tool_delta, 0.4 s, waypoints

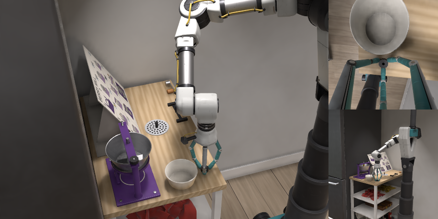R 105 1095 1033, 0 100 0, 13 0 99, 25, tips 0 -18 199, 17 10 199, -16 10 199. Base. Camera 1109, -2 62 79, 100 4 0

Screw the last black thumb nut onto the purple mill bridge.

R518502451500500492483t500510497i487493496m512492496 B500500500
